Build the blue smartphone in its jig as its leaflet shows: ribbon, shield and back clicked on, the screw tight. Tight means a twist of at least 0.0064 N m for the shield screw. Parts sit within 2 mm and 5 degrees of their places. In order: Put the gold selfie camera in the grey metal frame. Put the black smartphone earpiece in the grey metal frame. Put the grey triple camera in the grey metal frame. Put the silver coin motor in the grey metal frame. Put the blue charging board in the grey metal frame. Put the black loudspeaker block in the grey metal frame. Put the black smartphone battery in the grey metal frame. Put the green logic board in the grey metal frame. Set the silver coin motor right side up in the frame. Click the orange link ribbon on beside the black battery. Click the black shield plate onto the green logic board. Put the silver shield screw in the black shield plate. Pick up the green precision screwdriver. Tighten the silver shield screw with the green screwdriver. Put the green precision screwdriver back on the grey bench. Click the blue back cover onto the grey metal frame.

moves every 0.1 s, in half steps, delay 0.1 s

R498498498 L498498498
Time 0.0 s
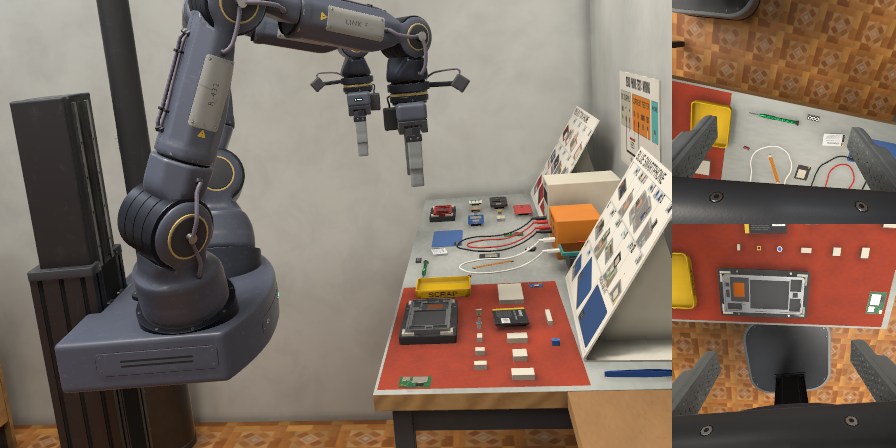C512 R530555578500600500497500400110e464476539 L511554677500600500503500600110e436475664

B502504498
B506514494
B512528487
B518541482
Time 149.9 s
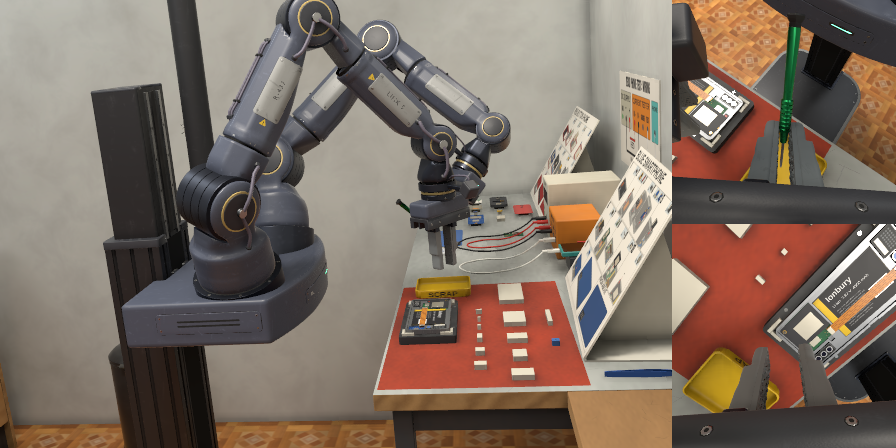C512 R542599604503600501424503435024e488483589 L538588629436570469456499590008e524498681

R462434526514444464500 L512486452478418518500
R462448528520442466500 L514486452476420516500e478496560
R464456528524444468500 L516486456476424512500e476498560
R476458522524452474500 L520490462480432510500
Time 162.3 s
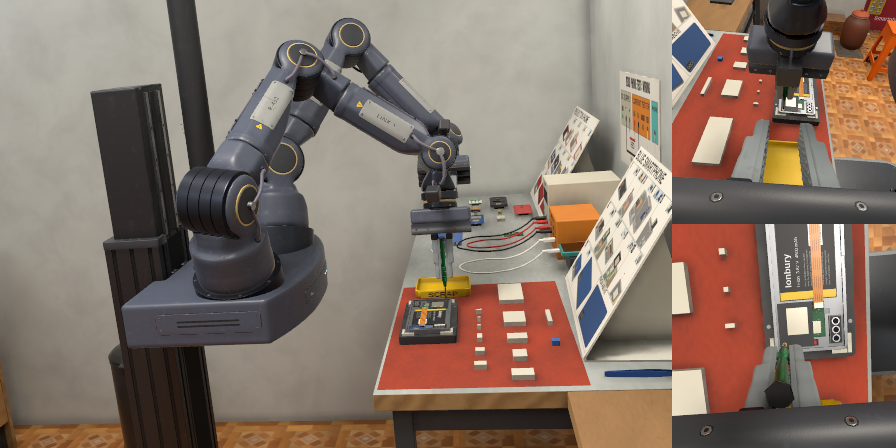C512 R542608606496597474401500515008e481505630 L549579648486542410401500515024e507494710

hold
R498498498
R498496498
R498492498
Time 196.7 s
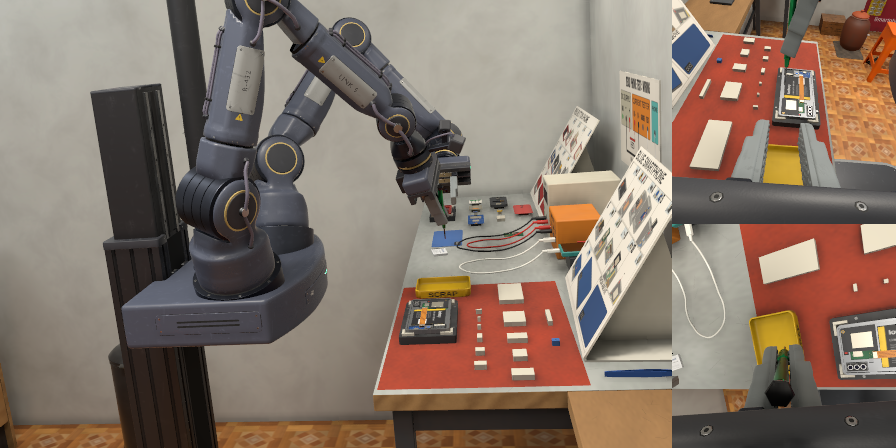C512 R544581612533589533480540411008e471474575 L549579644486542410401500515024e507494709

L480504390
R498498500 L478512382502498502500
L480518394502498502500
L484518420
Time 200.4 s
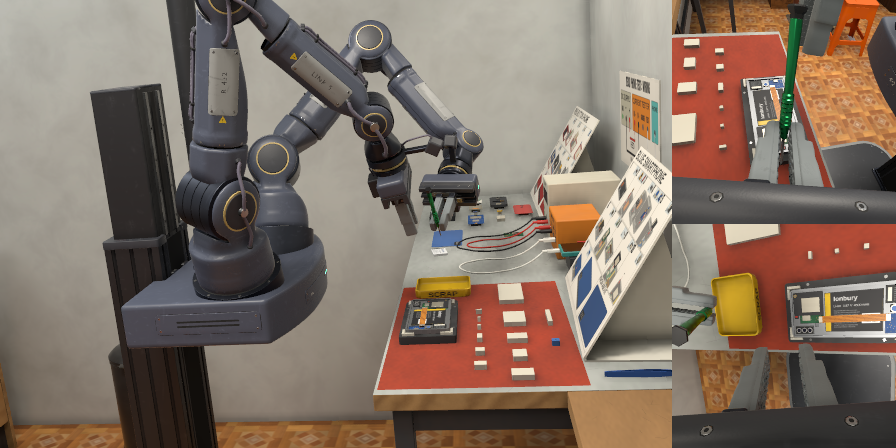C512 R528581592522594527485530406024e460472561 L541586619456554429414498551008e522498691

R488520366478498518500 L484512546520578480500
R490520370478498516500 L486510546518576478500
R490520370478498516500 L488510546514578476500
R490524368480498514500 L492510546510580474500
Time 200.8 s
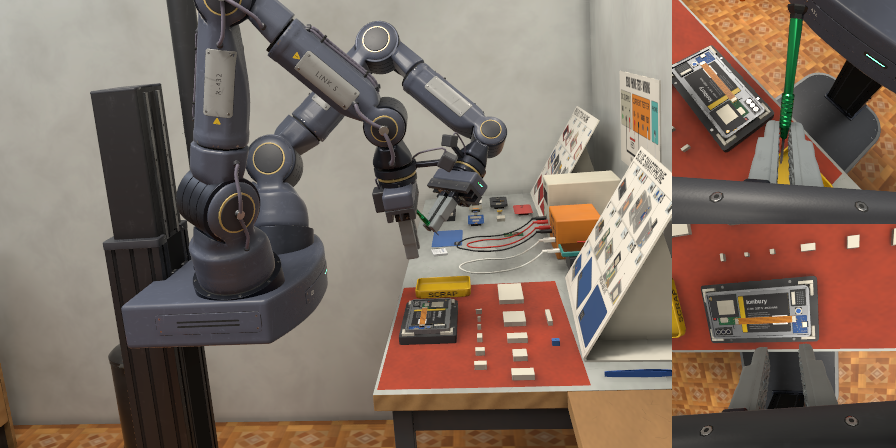C512 R525586565510599513485515402024e464473558 L538588628436570467453498588008e524499681

R490528370482500514500 L494510544506578472500
R488534376484500510500e554518494 L496508544502578472500
R488538388490500506500e554520486 L498508542500576472500
R488540404494500504500 L500510542496576474500
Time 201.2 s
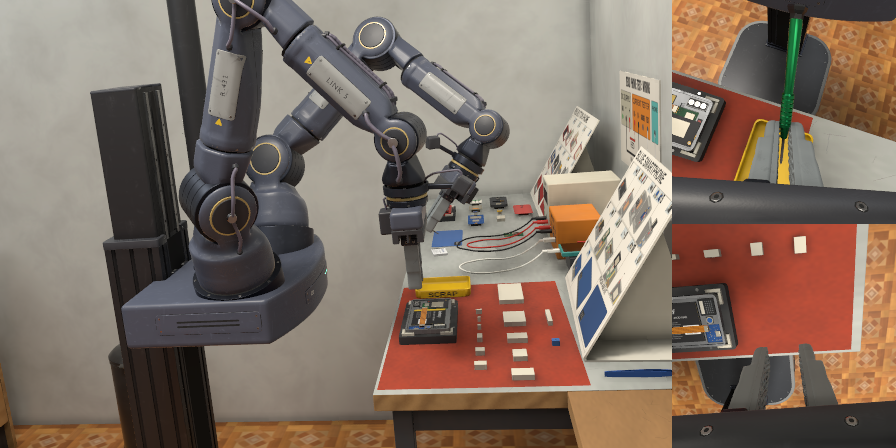C512 R524591542502600503484503401024e471475557 L537590636442581501499499600008e523496677

R490534428 L502510540492576474500
R494524458 L502510538488578476500
L502510536486576478500
R498500498 L502510534482576480500
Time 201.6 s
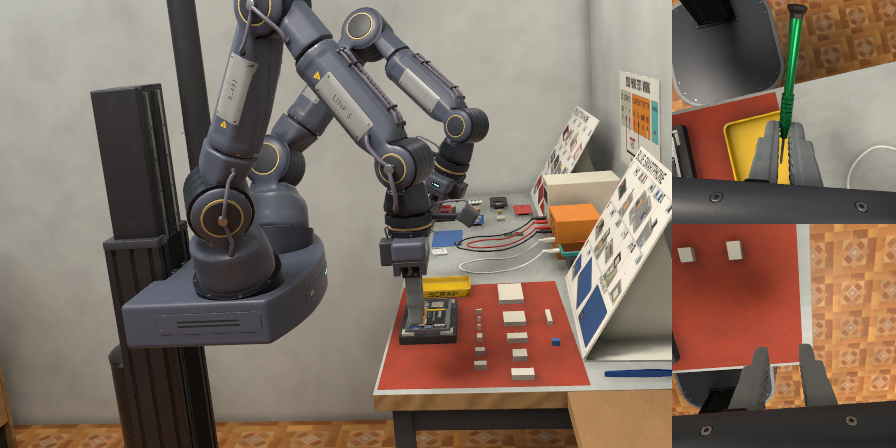C512 R522599526500600501484501401024e480479552 L538593645468592523557499582008e516490679

L502512534478576482500
L500512532476576484500
L498514532476574488500
L496518532474576492500e466494560
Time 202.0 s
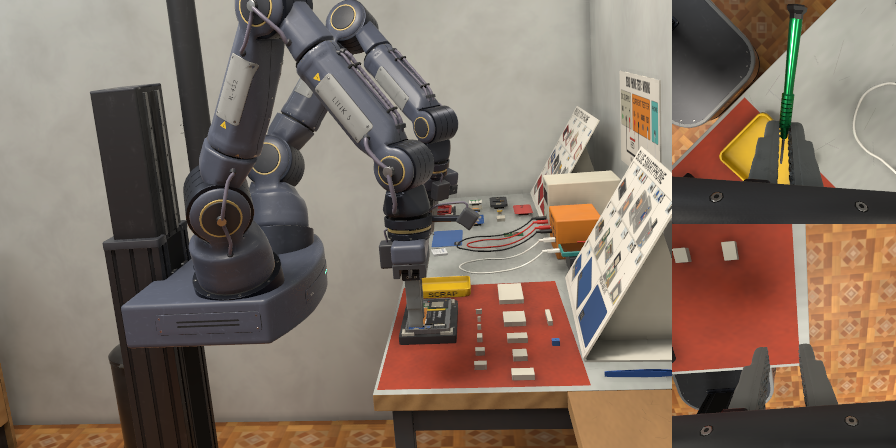C512 R522599526500600500484500401024e479479552 L539595651490597521589500546008e509486686

L496524532474576496500e472502562
L494542536476566498500
L490568540482548500500
L490586536490530500500
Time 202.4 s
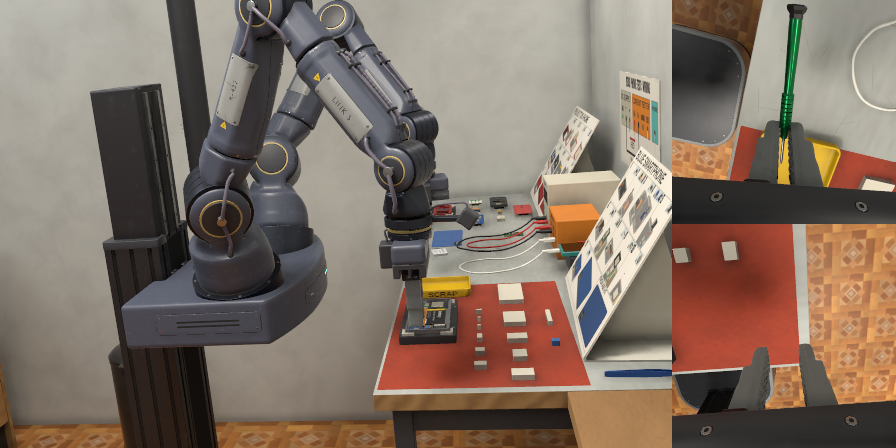C512 R522599526500600500484500401024e479479552 L538603659500600503600500492008e505488699

L494586526
L496570514
L496550506
L498532500500500500500
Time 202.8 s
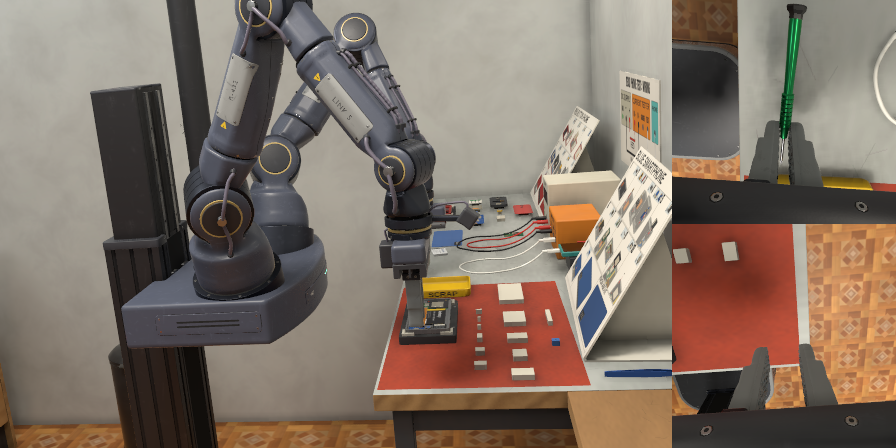C512 R522599526500600500484500401024e479479552 L537620664500600500598500483008e515495698

L498518500
L498508500
hold
hold
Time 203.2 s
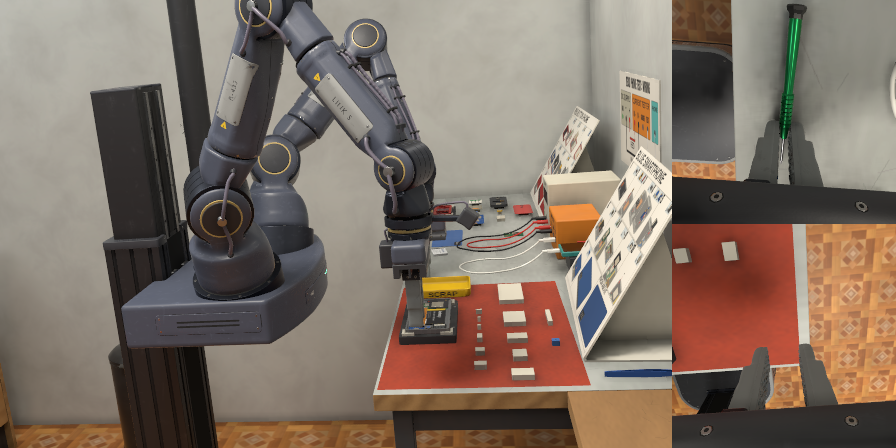C512 R522599526500600500484500401024e479479552 L537623664500600500598500482008e517497697

hold
L498498502500500500508
hold
hold
hold
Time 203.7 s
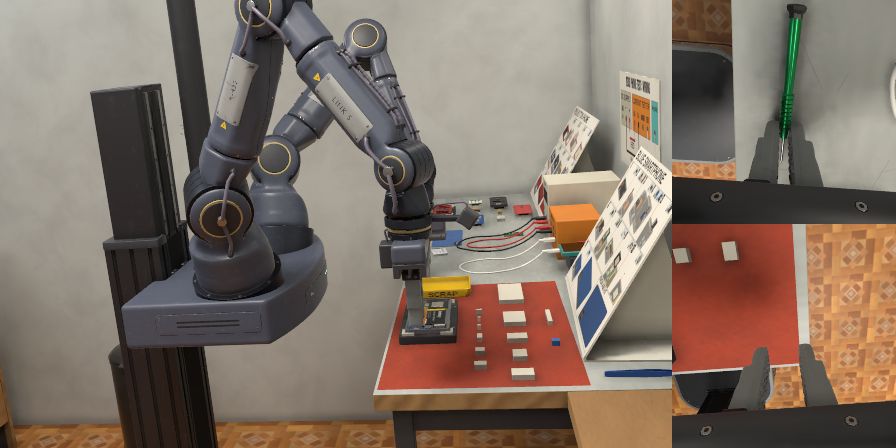C512 R522599526500600500484500401024e479479552 L537623664500600500598500482008e517497698

hold
L500500500
L500496500
L498488500
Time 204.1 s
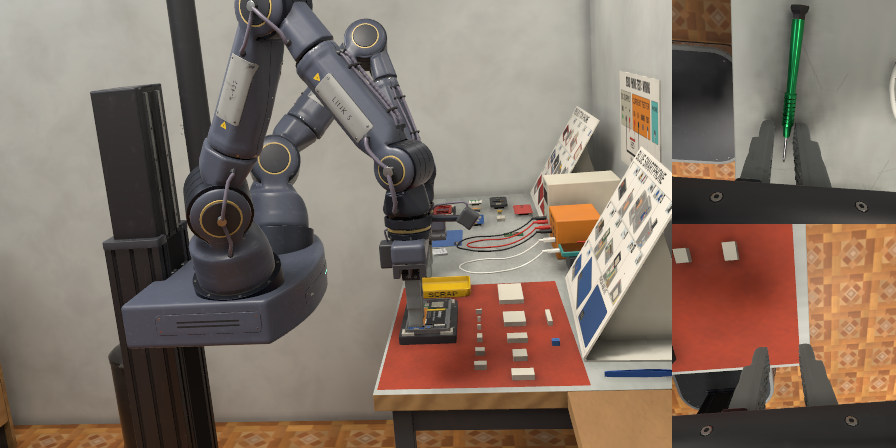C512 R522599526500600500484500401024e479479552 L537623664500600500598500482016e517497698

L498474500
L498458500
L498462500
L498478500
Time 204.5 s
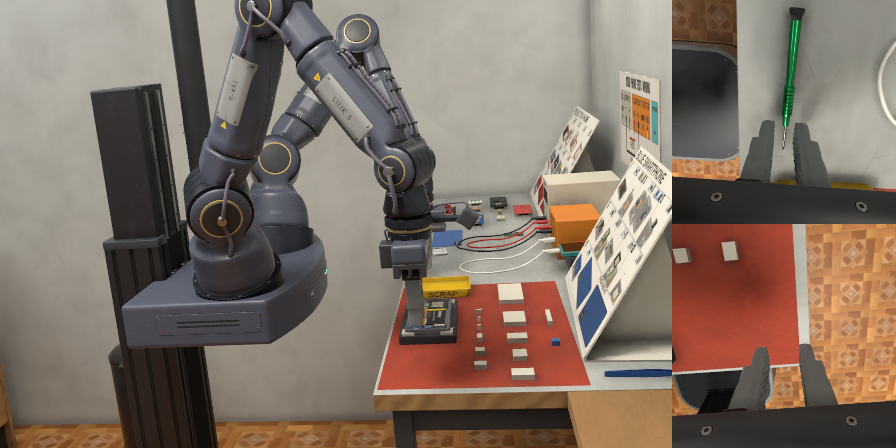C512 R522599526500600500484500401024e479479552 L537617664500600500598500482016e513494699

hold
hold
hold
hold
L500476508500500500540
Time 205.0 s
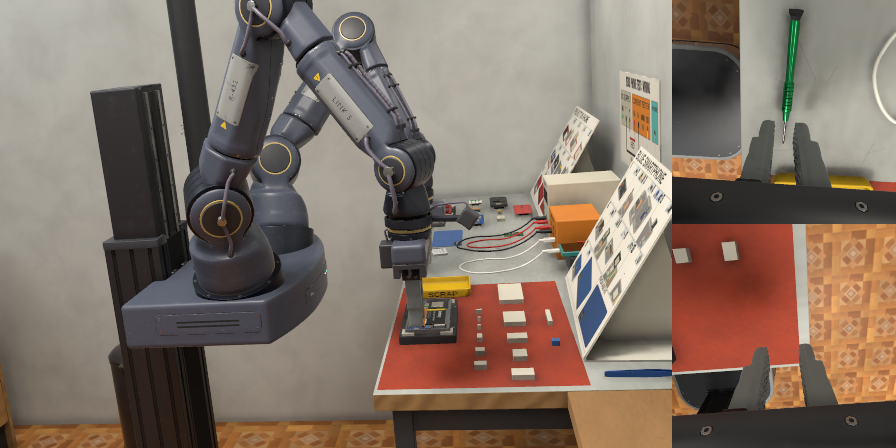C512 R522599526500600500484500401024e479479552 L537616664500600500598500482016e511492700

L504456522500500500540
L514460556500500498540
L526480592500498500540
L532494616500498500540
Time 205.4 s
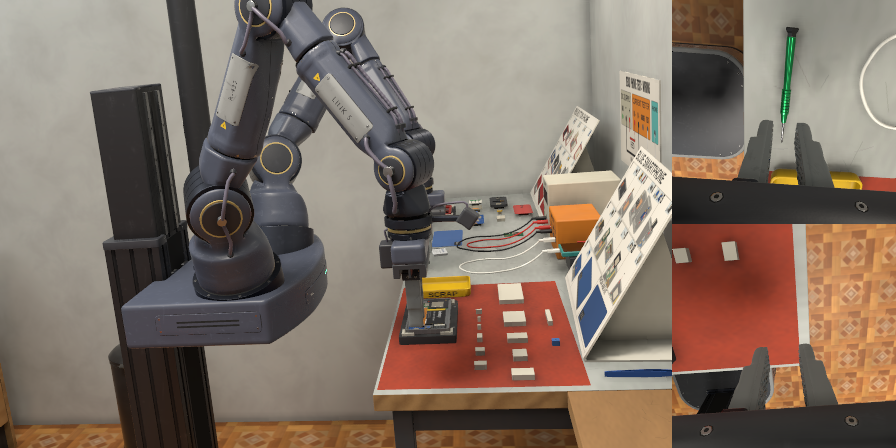C512 R522599526500600500484500401024e479479552 L539609671500600500598500483033e503489706

L534498620500500500540
L532498622500500500530
L534500624
L534500624
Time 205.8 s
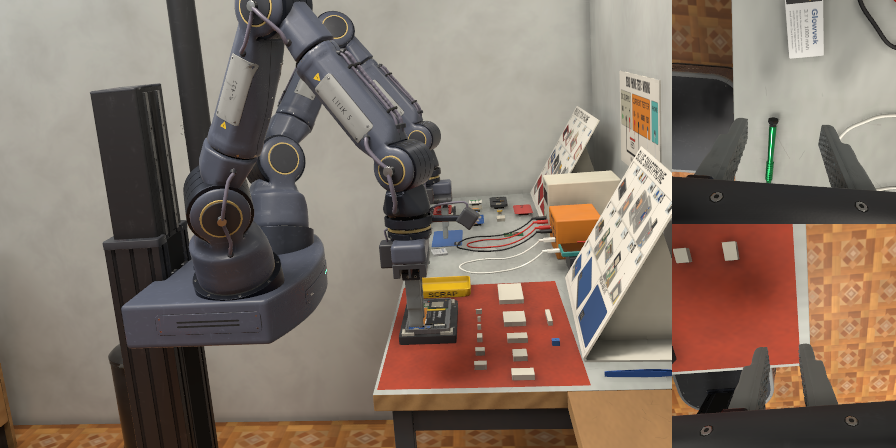C512 R522599526500600500484500401024e479479552 L546609696500600500599500483074e498491714

L534500622
L534498620e496530542
L534498622e500536544
L532498620
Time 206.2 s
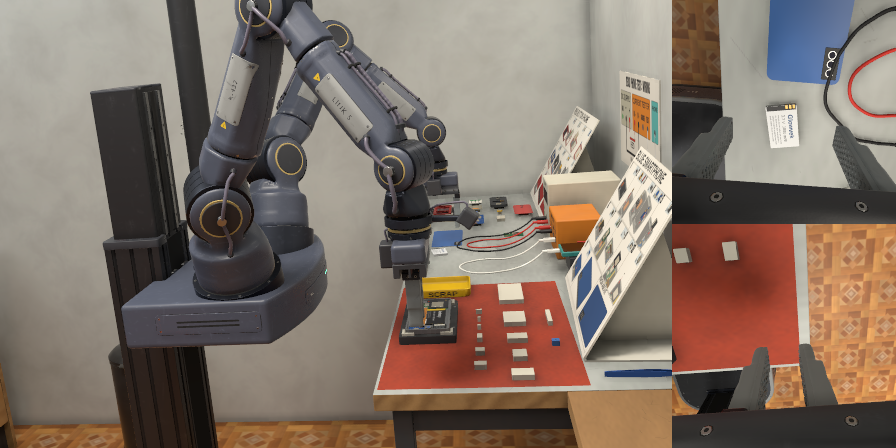C512 R522599526500600500484500401024e479479552 L554609722500600500599500483084e497498723

L532500618
L532508612
L528518600
L518532564
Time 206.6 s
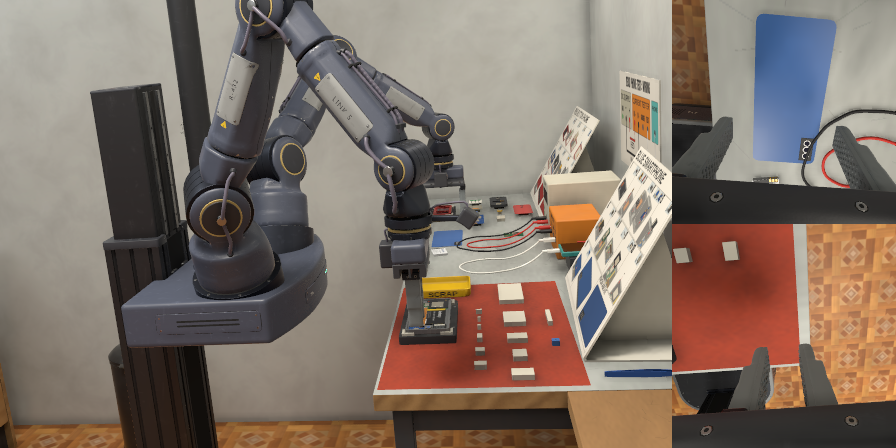C512 R522599526500600500484500401024e480479552 L561610746500600499599500483084e500508730

L506540526
L500530504
hold
hold
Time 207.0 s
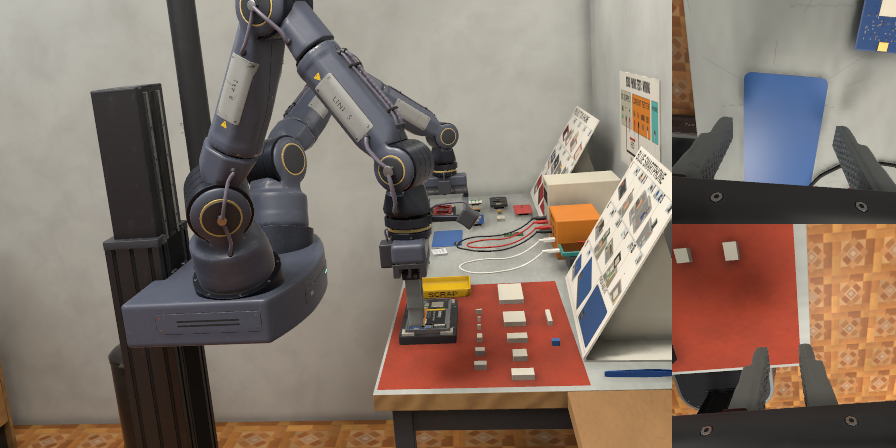C512 R522599526500600500484500401024e480479552 L563617752500600500599500483084e502513733

hold
hold
hold
L498508498
L496520498
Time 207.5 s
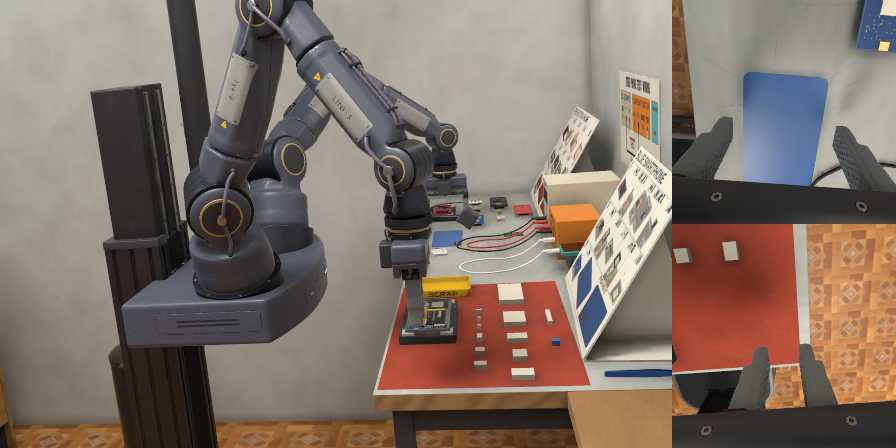C512 R522599526500600500484500401024e480479552 L563617752500600500599500483084e502512732

L496526498
L498522500
L498516500
L498510498
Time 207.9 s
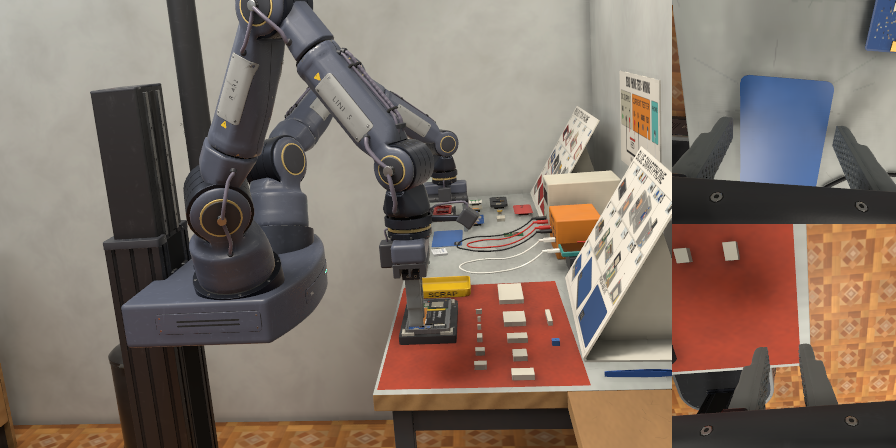C512 R522599526500600500484500401024e480479552 L563622752500600500599500483084e503516733

L498504498
hold
hold
L498498500500498500497
hold
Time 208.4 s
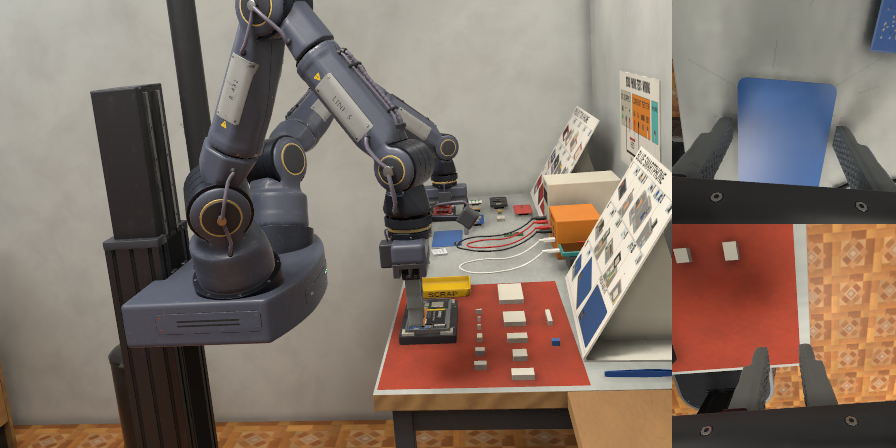C512 R522599526500600500484500401024e480479552 L563623752500600500599500483084e504516734

hold
L498498498
L498498498500500500497
hold
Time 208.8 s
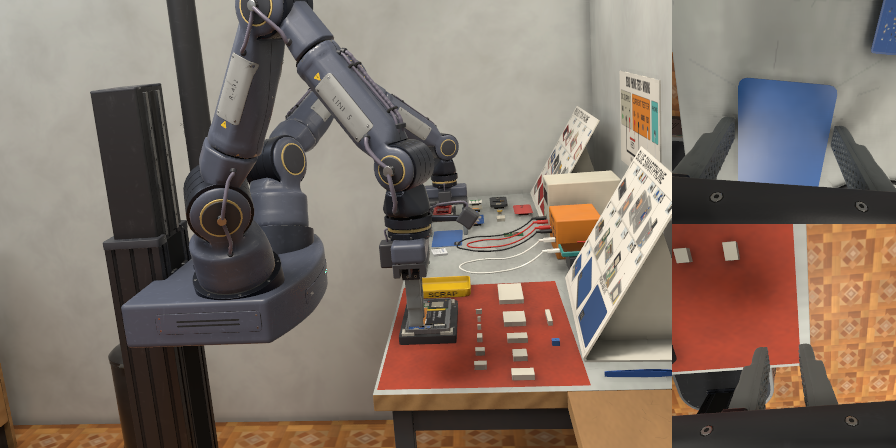C512 R522599526500600500484500401024e480479552 L562623752500600500599500484081e504516734

L498498498500500500497
hold
L498498500500500500497
hold
L494496500
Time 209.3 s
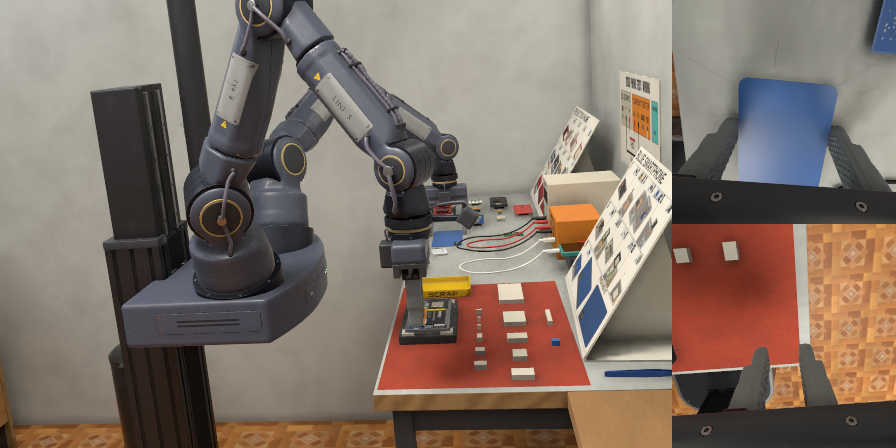C512 R522599526500600500484500401024e480479552 L562623752500600500599500484076e504516733

L486494500
L474492502
L462488506
L464482506
